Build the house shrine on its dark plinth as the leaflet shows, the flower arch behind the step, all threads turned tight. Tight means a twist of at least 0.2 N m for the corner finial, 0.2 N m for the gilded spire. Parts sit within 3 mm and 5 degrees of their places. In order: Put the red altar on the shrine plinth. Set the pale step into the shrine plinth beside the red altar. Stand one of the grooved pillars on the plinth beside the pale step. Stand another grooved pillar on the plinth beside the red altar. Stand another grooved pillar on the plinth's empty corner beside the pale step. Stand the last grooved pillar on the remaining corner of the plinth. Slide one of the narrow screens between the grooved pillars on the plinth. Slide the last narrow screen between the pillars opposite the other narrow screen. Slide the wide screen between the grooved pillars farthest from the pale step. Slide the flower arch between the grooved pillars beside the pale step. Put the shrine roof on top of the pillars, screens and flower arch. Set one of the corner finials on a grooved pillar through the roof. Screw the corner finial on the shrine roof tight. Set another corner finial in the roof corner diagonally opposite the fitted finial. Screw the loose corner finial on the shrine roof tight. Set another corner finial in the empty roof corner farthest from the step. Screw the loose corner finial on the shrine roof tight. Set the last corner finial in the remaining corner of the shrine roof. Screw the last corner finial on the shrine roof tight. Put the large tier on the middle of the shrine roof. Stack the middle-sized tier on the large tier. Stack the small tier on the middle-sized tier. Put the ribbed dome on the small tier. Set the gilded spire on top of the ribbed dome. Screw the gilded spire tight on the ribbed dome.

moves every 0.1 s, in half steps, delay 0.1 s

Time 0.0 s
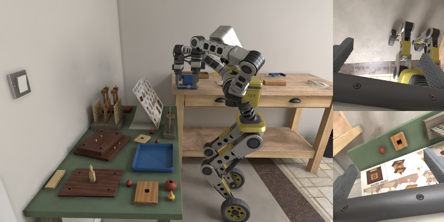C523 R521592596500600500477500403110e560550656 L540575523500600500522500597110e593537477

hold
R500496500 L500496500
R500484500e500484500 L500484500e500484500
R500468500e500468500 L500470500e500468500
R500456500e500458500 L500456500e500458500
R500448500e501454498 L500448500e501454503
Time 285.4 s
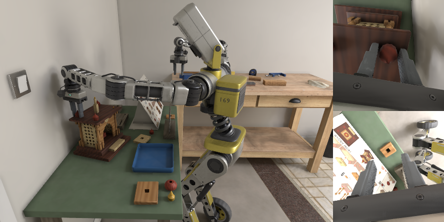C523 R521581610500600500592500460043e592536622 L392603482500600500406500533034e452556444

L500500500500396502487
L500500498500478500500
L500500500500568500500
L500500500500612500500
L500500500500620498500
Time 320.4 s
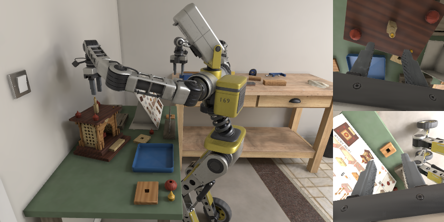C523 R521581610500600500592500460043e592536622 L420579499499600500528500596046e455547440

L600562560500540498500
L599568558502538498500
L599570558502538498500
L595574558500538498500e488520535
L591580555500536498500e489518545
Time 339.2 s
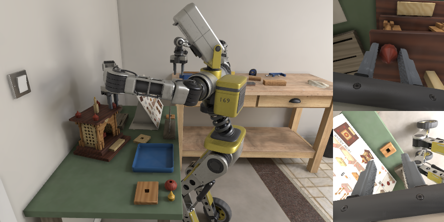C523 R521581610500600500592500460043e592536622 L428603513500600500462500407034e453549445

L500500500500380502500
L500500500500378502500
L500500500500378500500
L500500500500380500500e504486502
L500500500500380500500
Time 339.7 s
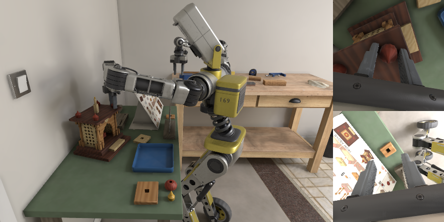C523 R521581610500600500592500460043e592536622 L428603513500600500575500433034e454546446

L500500500500396500487
L500500500500478500500
L500500500500568500500
L500500500500612498500
L500500500500620498500e498506500
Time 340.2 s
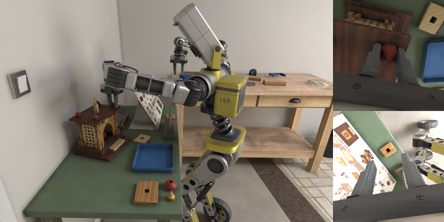C523 R521581610500600500592500460043e592537622 L428603513500600500591500458026e454546446

L500500500500622500493
L500500500500622500504
L500500500500620500500
L500500500500620500500
L500500500500620500500
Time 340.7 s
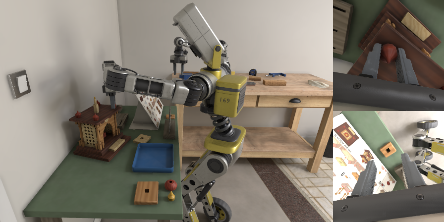C523 R521581610500600500592500460043e592536622 L428603513500600500491500400026e453549445

L500500500500620500500e500502498
L500500500500622500500
L500500500500622500500
L500500500500620500500
L500500500500620500500
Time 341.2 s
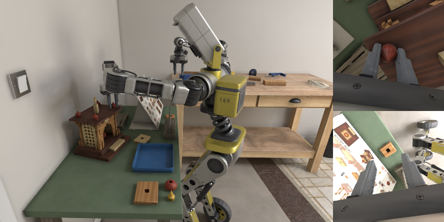C523 R521581610500600500592500460043e592536622 L428603513500600500407500464026e453551445

L500500500500620500500
L500500500500620500500e500502498
L500500500498620500500
L502500500498622500500
L502500500500622498500
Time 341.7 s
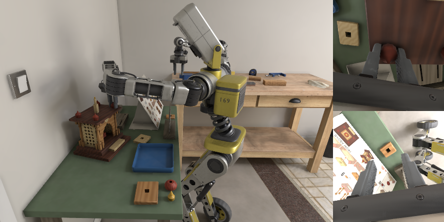C523 R521581610500600500592500460043e592536622 L428603513500600500419500559026e453552445

L502500500500620498500
L502500500500620500500e500502498
L500500500500620500500
L500500500498620500500
L500500500498614500500
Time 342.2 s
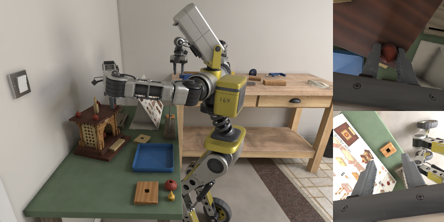C523 R521581610500600500592500460043e592536622 L428604513500600500529500596026e452554445

L500500500500572500500
L500500500500526500500
hold
hold
L500500500500450500510
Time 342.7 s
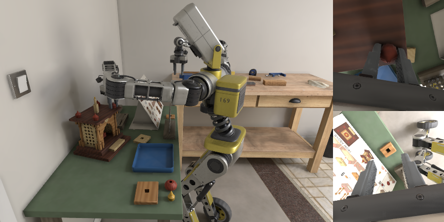C523 R521581610500600500592500460043e592536622 L428604513500600500566500575026e452555445

L500500500500400500508e502490498
L500500500500382500500
L500500500500380500500
L500500498500380500500
L500500498500380500500
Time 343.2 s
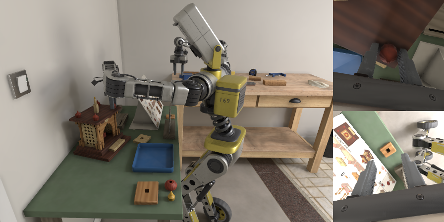C523 R521581610500600500592500460043e592537622 L428604513500600500481500598034e453554445

L500500500500380500500e502490500
L500500500500378500500
L500498502500378500500
L500500500500380500500
L500500500500380500500e502490500
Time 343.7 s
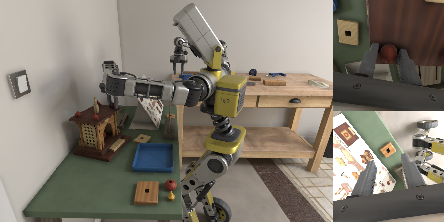C523 R521581610500600500592500460043e592537622 L428603513500600500403500526034e453552445

L500500500500380502500
L500500500500380502500
L500500500500380500500
L500500500500380500500
L500500500500380500500e502486502
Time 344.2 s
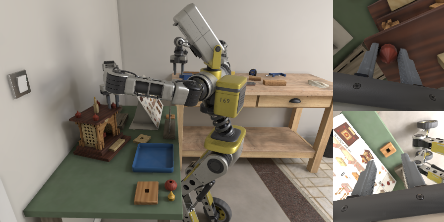C523 R521581610500600500592500460043e592537622 L428603513500600500434500425034e453550445

L502500500500380500500
L500500500500380500500
L500500500500380500500
L500500500500378500500
L500500500500378500500e504486502
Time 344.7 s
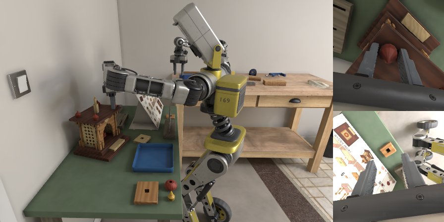C523 R521581610500600500592500460043e592536622 L428603513500600500538500408034e454548445

L500500500500380500500
L500498500500380500500
L500500500498396500487
L500500500498478500500
L500500500500568500500
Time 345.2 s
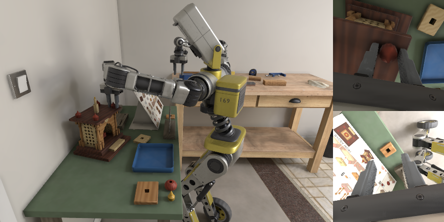C523 R521581610500600500592500460043e592537622 L428603513500600500598500481026e454545446

L500500500500612500500
L500500500500620500493e498506498
L500500500500622500500
L500500500500622500500
L500500500500620498500
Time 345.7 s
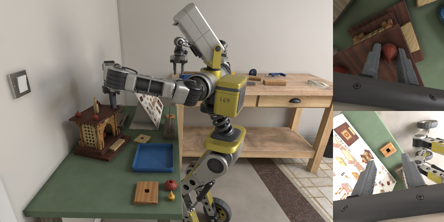C523 R521581610500600500592500460043e592536622 L428603513500600500535500406026e454548445

L500502500500620498500
L502500500500620500500e500502500
L502500500500620500500
L500500500500620500500
L500500500500622500500
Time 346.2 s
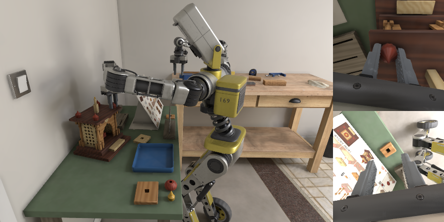C523 R521581610500600500592500460043e592537622 L428603513500600500440500420026e453549445

L500502500500622500500
L500502500500620500500
L500502500500620500500e500500498
L500500500498620500500
L500502500498620500500
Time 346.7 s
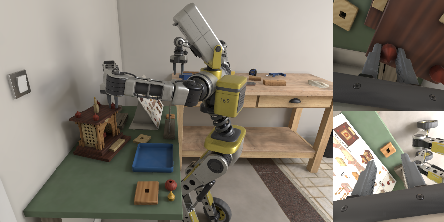C523 R521581610500600500592500460043e592536622 L428604513499600500405499530026e453552445

L500502500500620498500
L500502500500622498500
L500502500500622498500
L500502500500620500500
L500502500498620500500e500500502
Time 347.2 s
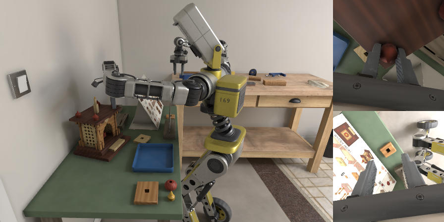C523 R521581610500600500592500460043e592536622 L428604513500600501485499599026e453554445

L500502500498620500500
L500502500500612500500
L500500500500572500500
hold
L500500500500504500500
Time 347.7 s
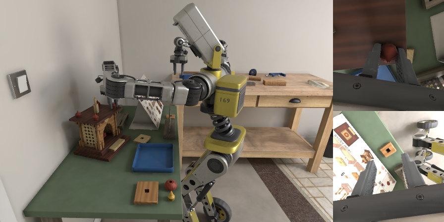C523 R521581610500600500592500460043e592536622 L428604513500600500566500575026e452555445

hold
L500500500500492500510
L500500500500450500508
L500500500500406500500
L500500500500384500500e502490498
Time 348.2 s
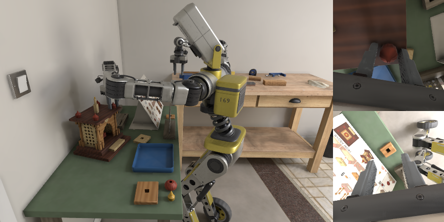C523 R521581610500600500592500460043e592536622 L428604513500600500546500589034e452555445

L500500500500380500500
L500500500500380500500
L500500500500380500500
L500500500500380500500
L500500500500380500500e502490500
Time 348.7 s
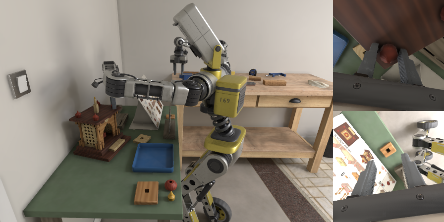C523 R521581610500600500592500460043e592536622 L428604513500600500441500581034e453553445

L500500500500380500500
L500500500500378500500
L500500500500378500500
L500500500500380500500
L500500500500380500500e502486502
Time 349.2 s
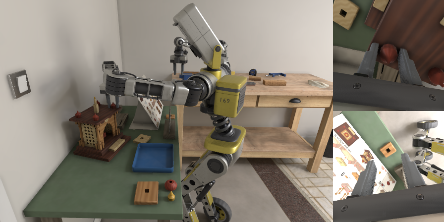C523 R521581610500600500592500460043e592537622 L428604513500600500402500482034e453552445

L500500500498380500500
L500498500500380502500
L500500500500380502500
L500500500500380500500
L500500500500380500500
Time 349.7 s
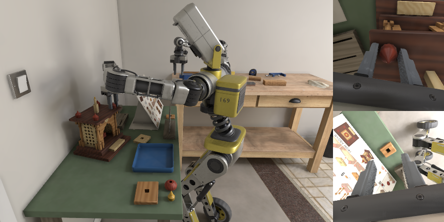C523 R521581610500600500592500460043e592536622 L428604513500600500473500404034e453549445

L500500500500380500500e504484500
L502500500500380500500
L500500500500378500500
L500500500500378500500
L500500500500380500500
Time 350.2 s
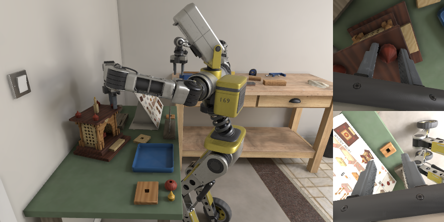C523 R521581610500600500592500460043e592536622 L428604513500600500575500433034e454546445

L500500500500396500487
L500500500500478500500
L500500500500568500500
L500500500500612500500e500502498
L500500500500620500492
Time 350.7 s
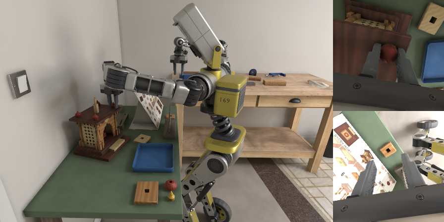C523 R521581610500600500592500460043e592536622 L428604513500600500591500458026e454547445

L500500500500622500500
L500500500500622500500
L500500500500620500500
L500500500500620500500
L500500500500620500500
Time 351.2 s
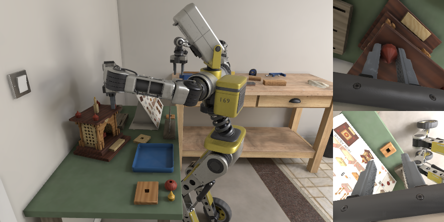C523 R521581610500600500592500460043e592536622 L428604513500600500502500400026e454549445

L500500500500620500500e500500500
L500500500500620500500
L500500500498622500500
L500500500498622498500
L500500500500620498500
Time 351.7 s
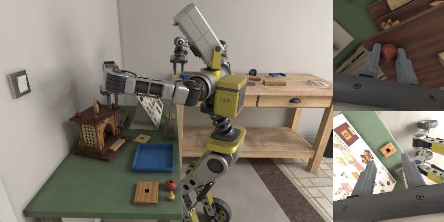C523 R521581610500600500592500460043e592536622 L428604513500600500407500464026e453551445

L502500500500620500500
L502500500500620500500
L502500500500620498500e500502500
L500500500500622498500
L502500500500622498500
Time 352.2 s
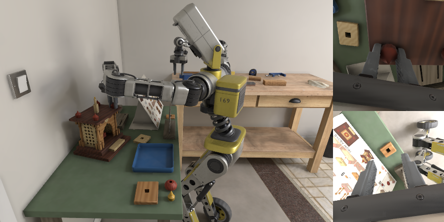C523 R521581610500600500592500460043e592537622 L428604513500600500427499568026e453553445

L502500500498620500500
L502500500498620500500
L502500500498622500500e500500502
L500500500498622498500
L500500500500614498500
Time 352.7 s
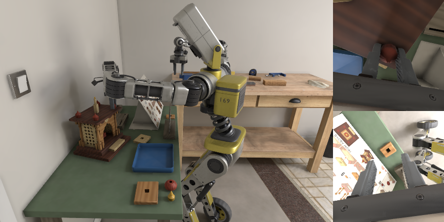C523 R521581610500600500592500460043e592537622 L429604513500600500528500596027e453554445

L498500500500572500500
L500500500500530500500
hold
hold
L500500500500502500516
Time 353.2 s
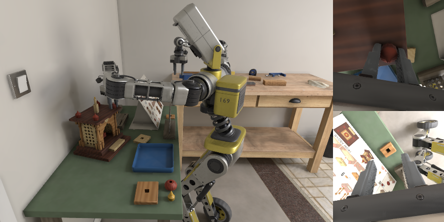C523 R521581610500600500592500460043e592537622 L428604513500600500566500576026e452555445

hold
hold
hold
hold
hold
L500486500
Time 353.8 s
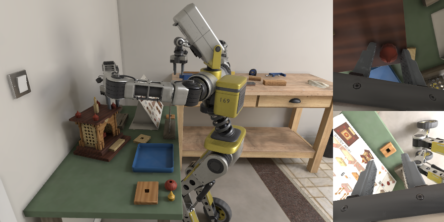C523 R521581610500600500592500460043e592537622 L428604513500600500566500575042e452555445

L500468500
L500440500
L500418500
L502406500
L500410500
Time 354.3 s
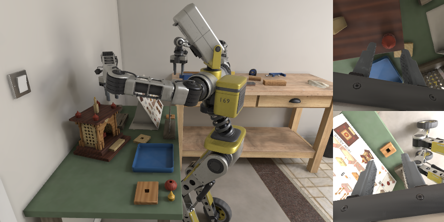C523 R521581610500600500592500460043e592537622 L429587513500600500566500575042e453549447

L500432500e507464515
L500458500
L500480500
hold
hold
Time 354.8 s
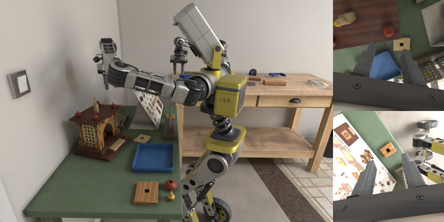C523 R521581610500600500592500460043e592536622 L429576513500600500566500575042e454543449

hold
B498500504
B492500514
B483500528
R500498498 B474499542
L503498494 B466498555
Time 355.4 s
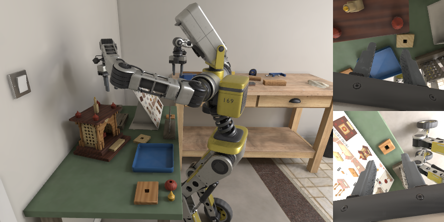C523 R518581603500600500594500467043e588536620 L433577499501600500560500580042e464543438

R500500498 B461498564
R500500498 B458497570
B456497573
R500500500 L500500500 B456497573
B459497570
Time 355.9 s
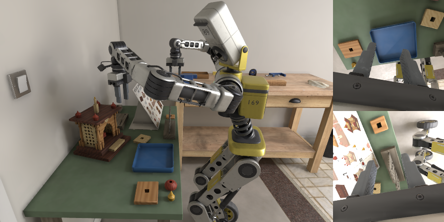C523 R514581579500600500600500492043e577536613 L459576456500600500538500593042e504543405

B463498563
B469498553
L498500503 B476499540
B484499526
R498502503 B493500511
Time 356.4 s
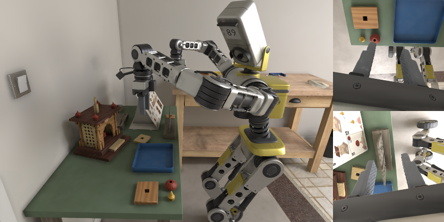C523 R515581563500600500600500510043e570536608 L481576433500600500521500598042e533543391

R500500503 L498502503
hold
R500500500
hold
hold
hold
